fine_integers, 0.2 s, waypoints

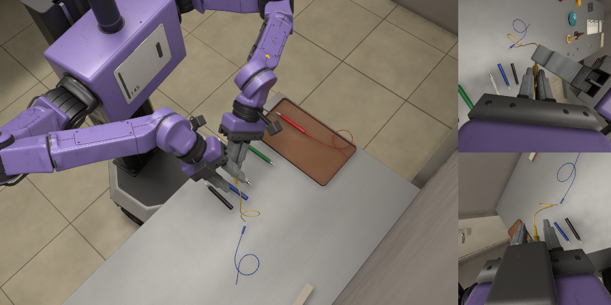R 529 -155 196, 62 16 -77, -50 -68 -54, 36. L 506 -120 195, 13 -67 -73, -49 -68 54, 11. Camera 793 -459 1120, -30 35 -89, 82 57 -6
52926,-15542,19592,-24509,9650,-7689,3567,50574,-12045,19451,23581,-5656,3989,1079

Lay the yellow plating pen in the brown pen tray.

52812,-15765,19979,-24510,9647,-7693,3567,50610,-11986,19443,23580,-5654,3989,0
